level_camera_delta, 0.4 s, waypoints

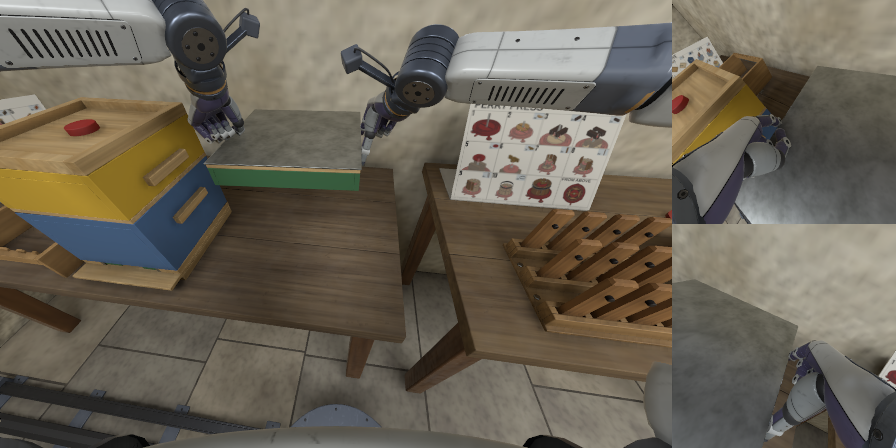R 61 242 492, -29 95 12, 8 -10 99, 72, tips 15 -13 123, 16 104 124, 6 43 74, -10 40 66, -22 39 60. L -202 231 460, 28 96 7, 76 -18 -62, 0, tips 33 -78 94, 31 -113 119, 5 -40 64, -10 -37 59, -22 -38 54. Base. Head 0 46. Camera 522, 0 72 70, 100 0 0

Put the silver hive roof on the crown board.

R496426429501496501498t526503499i510502500m500500500r500500500l500500500 L517428421500504499500t500500500i505534507m500501501r500500500l500500500 B500500500
